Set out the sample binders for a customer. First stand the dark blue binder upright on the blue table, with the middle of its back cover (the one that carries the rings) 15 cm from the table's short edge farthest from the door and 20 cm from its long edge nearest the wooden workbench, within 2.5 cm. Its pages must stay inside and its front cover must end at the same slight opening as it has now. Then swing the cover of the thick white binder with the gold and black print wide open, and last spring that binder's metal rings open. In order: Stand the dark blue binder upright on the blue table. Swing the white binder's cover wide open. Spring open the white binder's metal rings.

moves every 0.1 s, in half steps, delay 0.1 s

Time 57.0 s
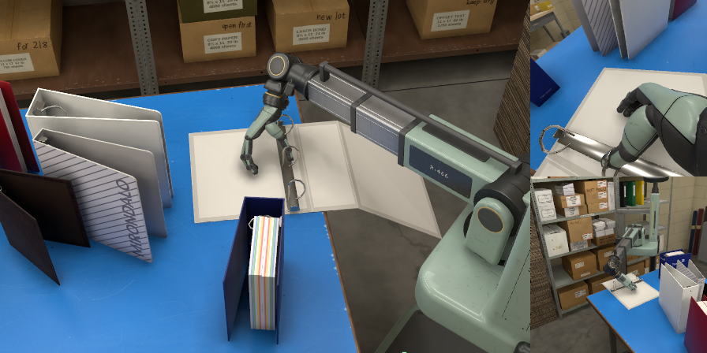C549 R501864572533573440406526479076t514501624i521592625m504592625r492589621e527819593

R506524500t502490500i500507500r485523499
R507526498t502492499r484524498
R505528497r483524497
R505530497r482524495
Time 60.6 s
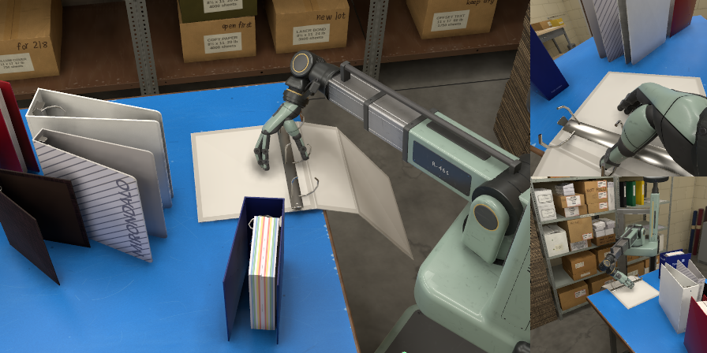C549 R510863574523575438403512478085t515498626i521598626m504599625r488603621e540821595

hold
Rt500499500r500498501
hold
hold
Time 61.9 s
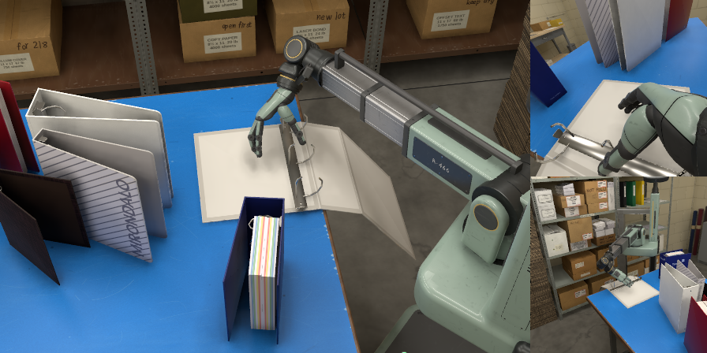C549 R506854579524575438403513478094t515492624i521601625m504601625r488602622e535813600

R487386534
R490386528
R491392523
R493408518
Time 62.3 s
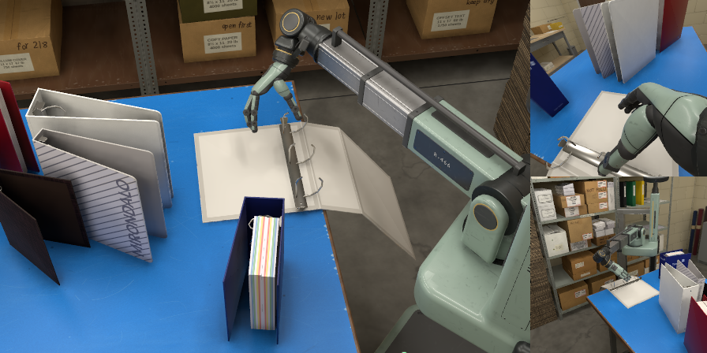C549 R503838585524575438403513478094t515492624i521601625m504601625r488602622e533800605

R494428513
R498454509
R498476506
hold
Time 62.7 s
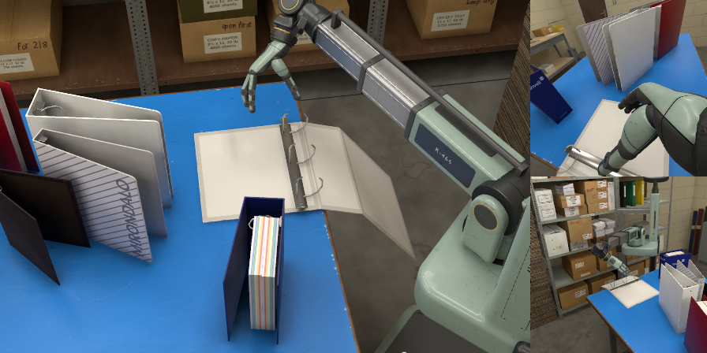C549 R503826587524575438403513478094t515492624i521601625m504601625r488602622e532789608

hold
R500498500
hold
hold
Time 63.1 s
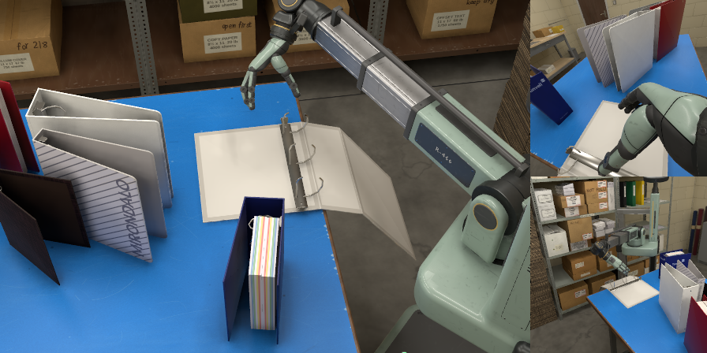C549 R502824588524575438403513478094t515492624i521601625m504601625r488602622e532788608

hold
hold
hold
hold
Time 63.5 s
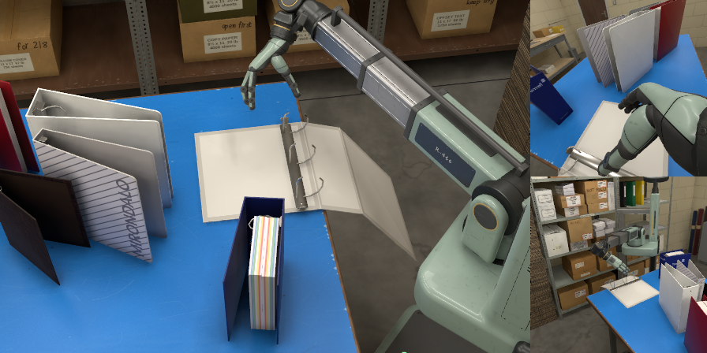C549 R502824588524575438403513478094t515492624i521601625m504601625r488602622e532788608

hold
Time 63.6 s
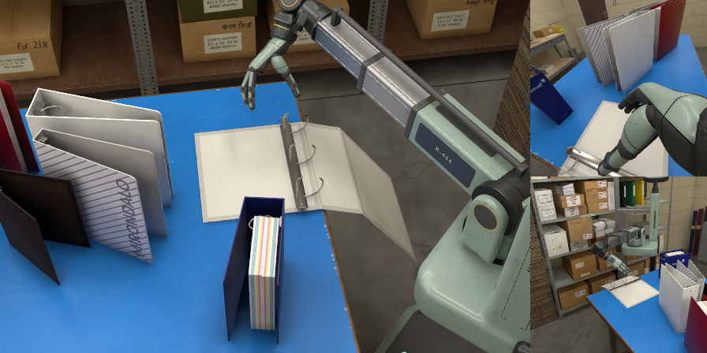C549 R502824587524575438403513478094t515492624i521601625m504601625r488602622e532788608

hold
hold
hold
hold
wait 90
done
